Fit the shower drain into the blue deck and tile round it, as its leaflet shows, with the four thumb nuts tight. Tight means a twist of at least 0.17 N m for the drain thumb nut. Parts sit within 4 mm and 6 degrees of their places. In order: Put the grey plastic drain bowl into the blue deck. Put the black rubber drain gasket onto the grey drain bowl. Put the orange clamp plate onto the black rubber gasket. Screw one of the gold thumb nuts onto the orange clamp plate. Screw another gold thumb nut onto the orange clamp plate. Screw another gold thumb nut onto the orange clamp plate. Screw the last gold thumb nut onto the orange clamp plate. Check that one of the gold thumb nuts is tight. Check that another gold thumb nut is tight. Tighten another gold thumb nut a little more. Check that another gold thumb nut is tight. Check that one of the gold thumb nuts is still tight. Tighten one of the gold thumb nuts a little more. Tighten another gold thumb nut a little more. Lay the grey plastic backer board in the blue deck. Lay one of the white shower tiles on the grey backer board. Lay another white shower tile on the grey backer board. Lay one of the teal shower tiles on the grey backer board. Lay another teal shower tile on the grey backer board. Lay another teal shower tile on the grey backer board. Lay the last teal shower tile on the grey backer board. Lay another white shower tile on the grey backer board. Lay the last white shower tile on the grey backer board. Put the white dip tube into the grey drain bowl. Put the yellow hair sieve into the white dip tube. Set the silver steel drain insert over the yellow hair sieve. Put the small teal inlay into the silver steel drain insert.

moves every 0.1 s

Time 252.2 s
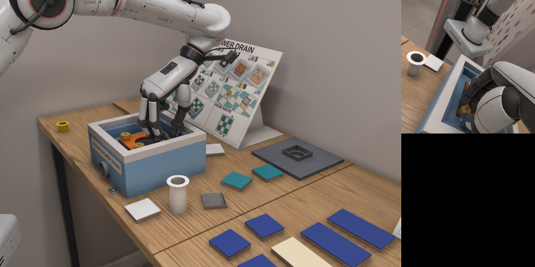C524 R480599468499600499414499449012t516551675i534582677m508586678r486561579l469560572e429514424

Rt500499500i500501500m501500500
Rt500499500i500502500m500501500
Rt501499500i500503500m500502500
Rt501499500i499502500m500503500
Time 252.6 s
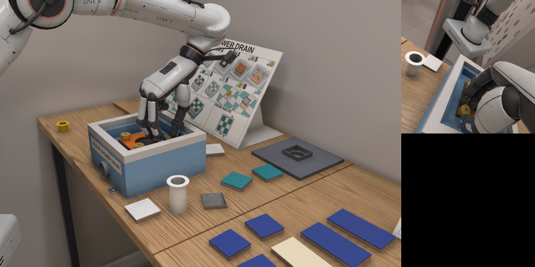C524 R480599468499600499413499450017t515548676i534585677m509588678r486561579l469560572e429513424

Rt501498500i499502500m500504500
R499497499m500501500
R498489499500499500500t501498499i500501499
R496483500500496499500t500499500
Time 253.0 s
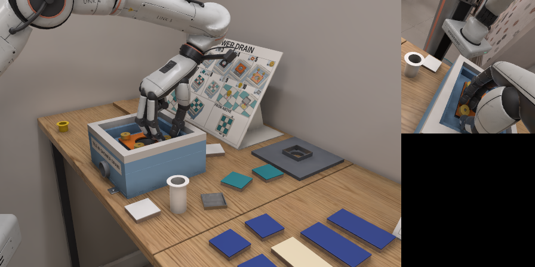C524 R479597468498600499413498450021t516546675i533587677m509590678r486561579l469560572e428513424

R491486501500486499500t502498500i500501500r500497504l501498504
R487494501500475500500t503498501i500502501r500496505l500498504
R487498502500470500500t504498501r500497509l501497508
R488499502499470500500i500502501r500499505l500499505
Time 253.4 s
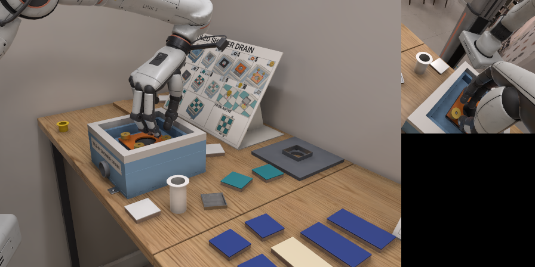C524 R475594468499600500433500426024t519544676i534589677m509590678r486557585l469557577e422509425

R488499502499469500500t502499501l500500505
R489499502499469499500r500500503l500500502
R489499501500469499500l501500502
R489499501500469500500t501500500r500500503l501500502
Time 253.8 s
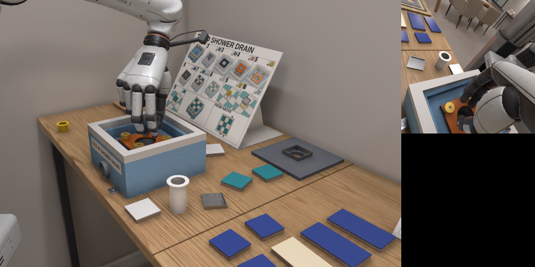C524 R471594469500600500468500405026t521543677i534590678m509590678r486557589l469557581e412503424

R490499501499469500500r500500503l501500502
R491499501499470499500r500500503
R490499501500469499500l500499501
R490499501500470500500l500499501
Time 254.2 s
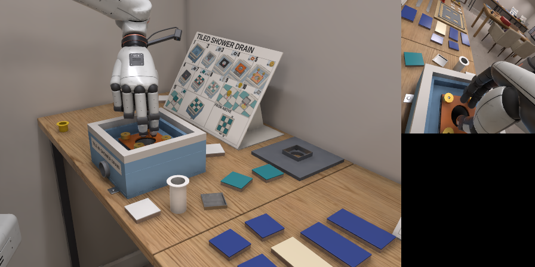C524 R467594470500600500520500402026t521543677i534590678m509590678r486557593l469556584e402496418

R490499501500469500500
R491499501500469500500
R490498501500470500500
R490498501501470499500
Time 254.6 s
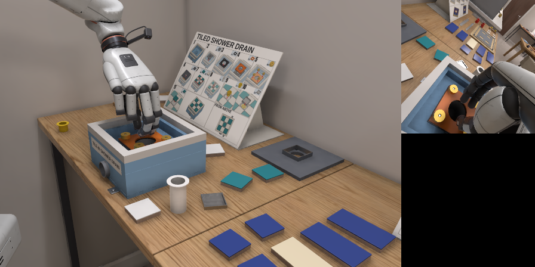C524 R463594470499600499563500422026t521543677i534590678m509590678r486557594l469556584e393490409

R490498501501470499500
R490499501501469500500
R490499501500470500500
R489499501500470500500
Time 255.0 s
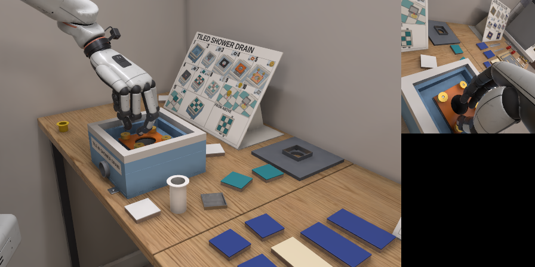C524 R459594471499600499591501459026t521543677i534590678m509590678r486557594l469556584e386486396

R488499501501470500500
R488499501501471500500
R489500501501475500500
R490503501501479500500
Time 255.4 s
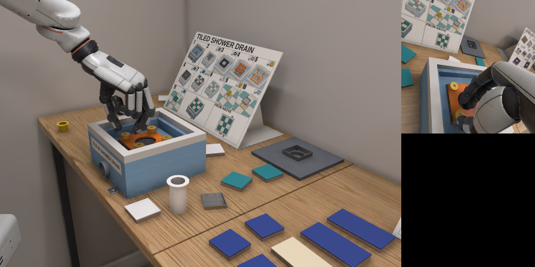C524 R454594472499600498600501501026t521543677i534590678m509590678r486557594l469556584e380485383

R494509500501488500500
R498512500
R500509500
hold
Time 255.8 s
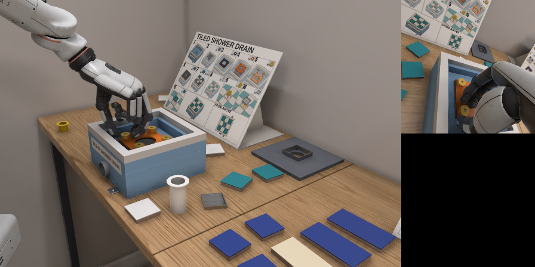C524 R452598472499600499599501512026t521543677i534590678m509590678r486557594l469556584e379485382

hold
hold
R499501500501500500500t500506500i500495500m500495500
R499503500t500511500i500490500m500489500
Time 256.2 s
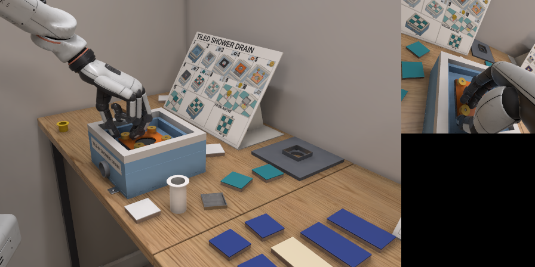C524 R452598472499600500599501512021t521545677i534587678m509587678r486557594l469556584e379485381

Rt500505499i500499500m500499500l501500500
R500501500500504500500t501513496i499496498m500495497r500500497l501500498
R500501500500521500500t503524491i498492496m500491494r500500496l501501496
R500500500500538500500t503530488i498487495m499486493r500500496
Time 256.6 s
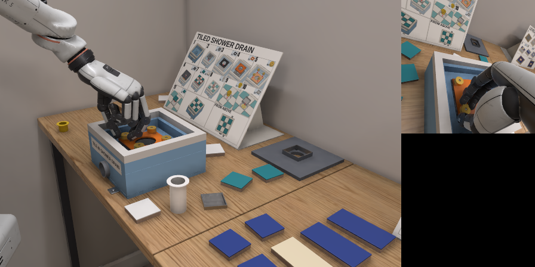C524 R452599472499600501600501490015t521549676i534585677m509586677r486557590l470556581e380485385

R500500501499534500500t504528489r500500496l501501496
R501500500499516500500t505529489i497486495m499485493r500500496l501501497
Ri497487496r500501496l501501497
Rm500484493r500501496l500501497
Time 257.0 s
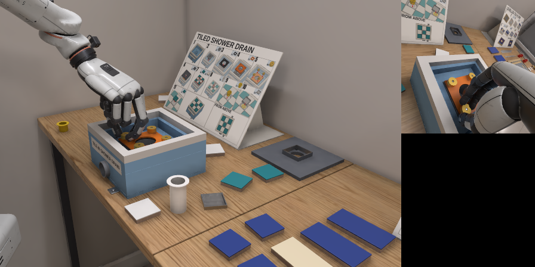C524 R452599473500600500595500469014t519550676i534584677m508586677r486558586l470558577e384486393

Rr500501496l500501497
R500499499500506501500
R500499499500515501500t507529489r499501496l500501497
R500500499500515500500
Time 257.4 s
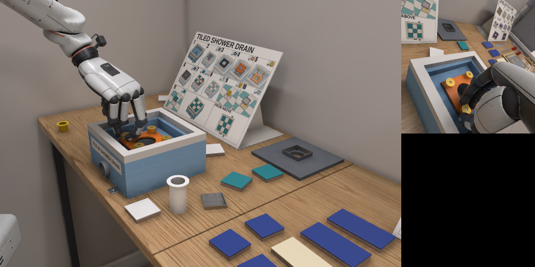C524 R452599473499600501590501457014t519550676i534583677m509587677r486559581l469559574e385486396

hold
Rt508529489r500502499l500500499
R499499499500501501500
hold
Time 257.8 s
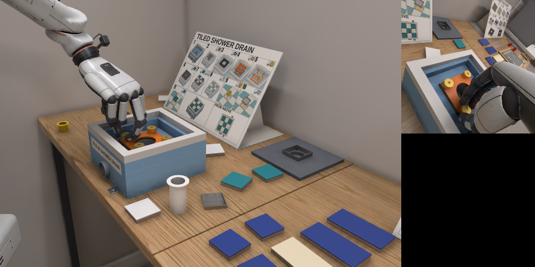C524 R452599473499600500588501453014t519550676i534583677m509587677r486560580l469559573e386487398

Rt508528490i498489496r499501499
Rt504514496i499495498m499492497
R500499498t500499500i500501500m500499500r500499500
Rm500501500
Rt500499500i500502500m500502500
Rt501499500i500502500m500502500
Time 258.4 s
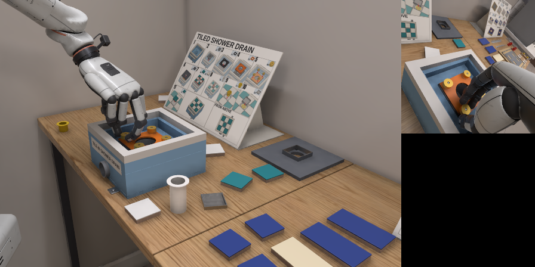C524 R452599472499600500588501453020t518547676i534586677m509589678r486559580l469559572e386487398

Rt500498500i500502500m500503500
Ri499502500m500502500
R500493499m500499500
R501485498t501498500i500501500m500499500r500498504l500499502
R503484496500492500500t502498500i500502500r500498509l501497508
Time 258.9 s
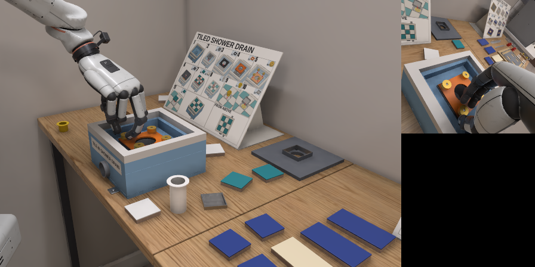C524 R452596472499600501588501453023t518545676i533588677m509590678r486559581l469559573e385486396

R504491493500481500500l501498505
R505496490500473499500t502499500l502497505
R505498490500471499500r500500503l501498504
R504499492500471499500r500500503
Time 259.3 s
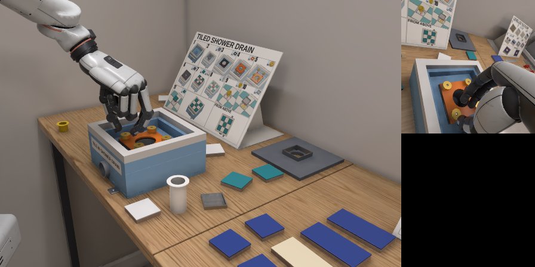C524 R455593469499600500599501486025t521543676i533590677m509590678r486557589l470555580e380485384

R504500493501471499500r500500503
R504499492501471499500r500500503l500500502
R503499492501471500500l500501502
R503499494501475500500
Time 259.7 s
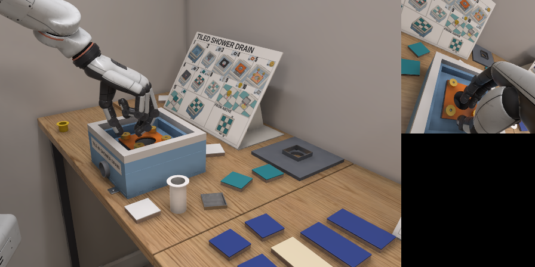C524 R456594466499600499595502530025t521543676i533590677m509590678r486557593l470555584e374486374

R503499495501478499500
R503500495501481499500
R503499495501483499500
R503499496501484500500
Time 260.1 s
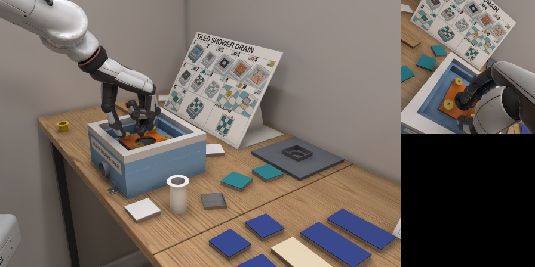C524 R458594464500600499582501557025t521543676i533590677m509590678r486557593l470555584e370486372

R502500496501485500500
R502500496501486500500
R502500496501486500500
R503500497500485500500
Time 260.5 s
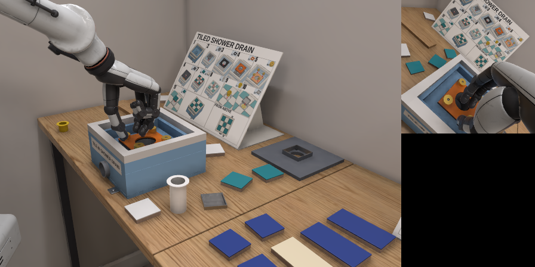C524 R459593462500600500567500574025t521543676i533590677m509590678r486557593l470555584e369486373

R503500496500484501500
R502500496500484501500
R503500496500483500500
R503500495500480500500
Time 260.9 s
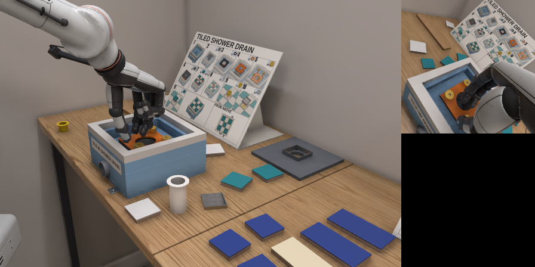C524 R460594461500600500547500588025t521543676i533590677m509590678r486557593l470555584e371486377

R504500494501477500500
R505500492500474501500
R506501491500473501500
R506503492500477501500
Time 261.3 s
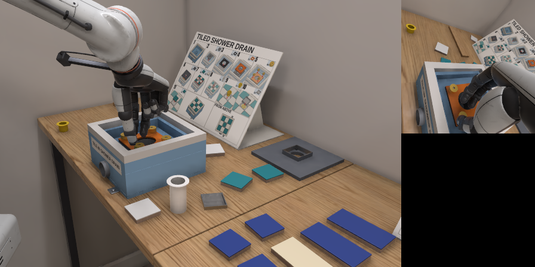C524 R462593458500600501511499599025t521543676i533590677m509590678r486557593l470555584e380485382

R504507494499484501500
R502511496499492501500
R500512498
R499507499
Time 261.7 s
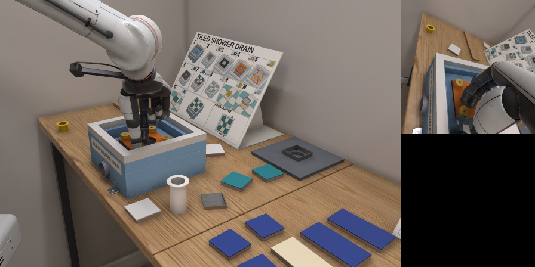C524 R463597456499600501496499600025t521543676i533590677m509590678r486557593l470555584e387486385

hold
hold
R500501499499499500500i500501500m500499500
R500503499t500505500i500496500m500494500
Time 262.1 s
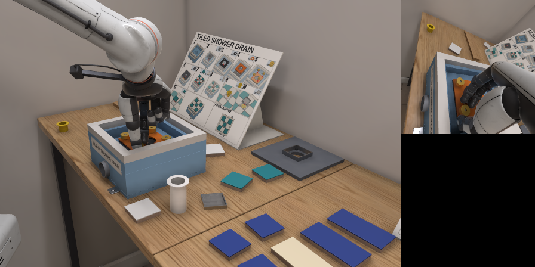C524 R463598456499600500495500600025t521543676i533590677m509590678r486557593l470555584e387486386

R500502500t500510500i500490500m500489500
R500500500500502500500i500490501m499500500
R500500499500514500500t501503499i500502500m500498499
R499501499500526500500t502515494i499499497m499493495r500500497l501501497
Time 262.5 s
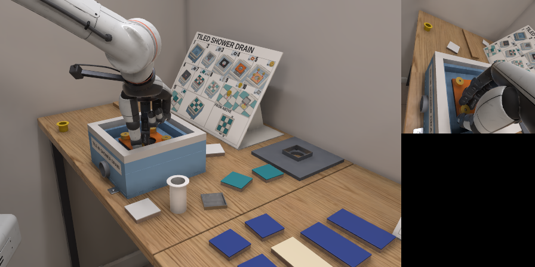C524 R464599456499600500504500600016t521548677i534584679m509587678r486557593l470555584e385485385

R499501500500531499500t503525490i498493495m500486494r500500496l501501496
R499500501500526499500t504527489i498488495m499486493r500500496
R499499501500514498500t506527490i498488496m499486494r500500496l501501496
Rm499485494r500500496
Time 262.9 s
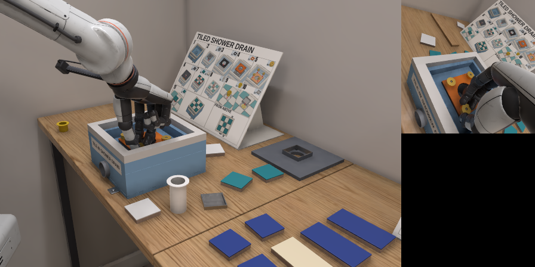C524 R463599456499600500538501593013t517551675i534583676m508585677r486557589l470557580e376485380

Rt509527490r500500496l501501497
R501499500500500500500i497490497r500501496l500501497
hold
Rt510527490r499501496l500501497
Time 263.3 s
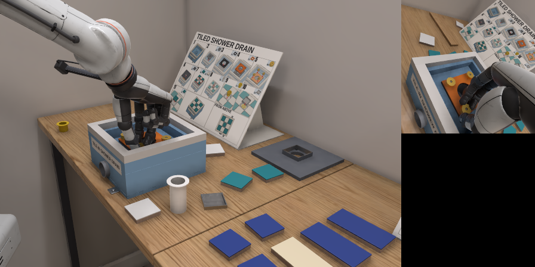C524 R463599456499600500538501593013t517550675i534583677m509585677r486558584l470558576e376485380

R501499500500503500500
R501499500500509500500r499501497l500501497
R500499500499514500500
R500499500499516499500t511528490i497489496r500502498l500501499
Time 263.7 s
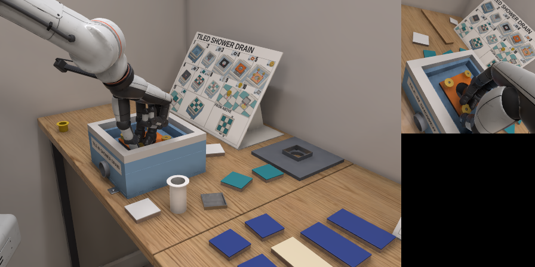C524 R463599456499600499548501588013t516550675i534584677m509586677r486559581l469559573e374485379

R500500500500516499500
R500500499500516500500t514528489r500502499
R500500499500516500500
R499500500500515500500
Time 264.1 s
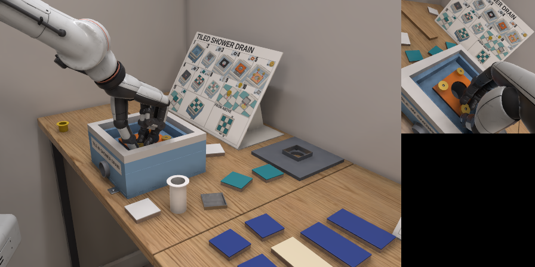C524 R463599456499600500567501575012t516551675i533585677m508583677r486560580l469560572e370486376

R498499501500511500500t514528489i498487495
R499499501499506500500
hold
Rt515527490i497486495m500489495
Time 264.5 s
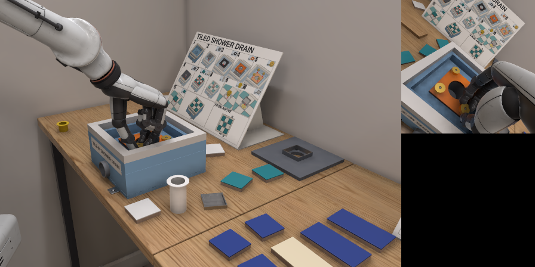C524 R463599456499600499574501567012t517551675i534585677m508582677r486561580l469560572e370486375

R499499501500500500500
R498499501500504500500
R498499502500510500500t515528489
R498500502500514500500
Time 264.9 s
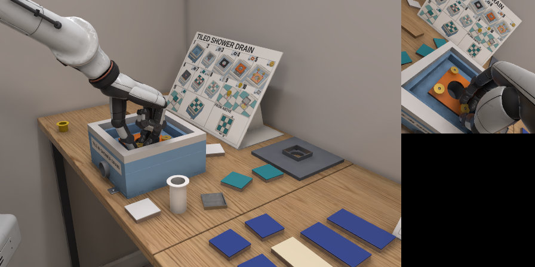C524 R463599456499600500578501562012t518551675i534585677m509583677r486561580l469560572e369486374

R498499502500515500500
R498499502500515500500
R499500502499514500500
R499500501499515500500
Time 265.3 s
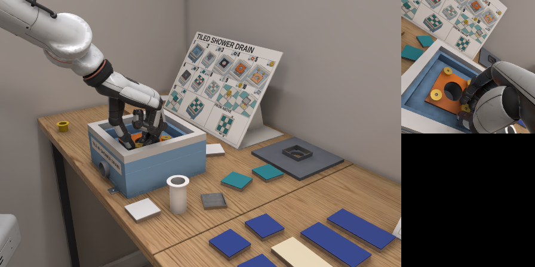C524 R463599456499600500590501544012t525551675i534584677m509584677r486561580l469560572e370486373

R500500501499515500500t507527490m499486494
R500499501500511500500
R500499500500505500500
hold
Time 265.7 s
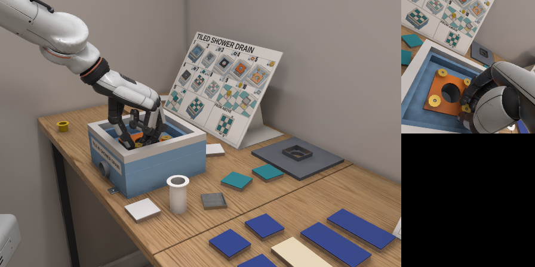C524 R463599456500600500595500531012t523551675i534583677m508585677r486561580l469560572e371486373

hold
hold
R501500500499503501500
R500500500500509501500
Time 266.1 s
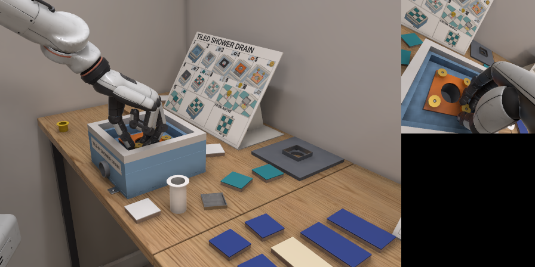C524 R463599456499600499595501530012t523550676i534583676m508585677r486561580l469560572e372486374

R500500500500515500500t508528489
R500500499500511500500
R501500499500505500500
hold
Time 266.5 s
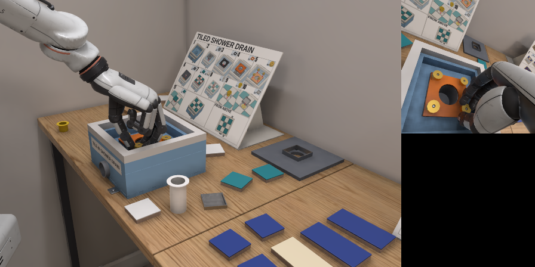C524 R463599457499600500599501517012t522550676i534583676m508585678r486561580l469560572e373486375

hold
R501499499t506521493i497492497m500488495
Rt502507498i499497499m500496499
Rt500499500i500501500m500501500
R501499499
Rt501499500i500502500m500502500
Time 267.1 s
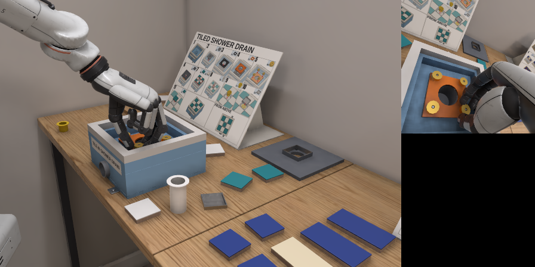C524 R463599456499600500599501516018t521547676i534585677m508587678r486561580l469560572e374486375

Rt501499500i500502500m500502500
Rt501499500i500503500m500503500
R500498500m500502500
R499491501t501499499
R496484505i500499500
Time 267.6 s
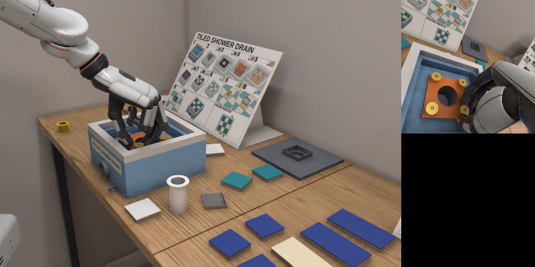C524 R463596457499600500599501516021t522546676i534588677m508590678r486561580l469560572e373486375

R486486519499501500500t500498500i500499500r500499502l500499502
R478494533499503500500i500501501r500496505l501497507
R477502536500503500500t499498501i500502501m501500500r500498508l500498505
R481506529500502501500i500502501r500499505l501498507
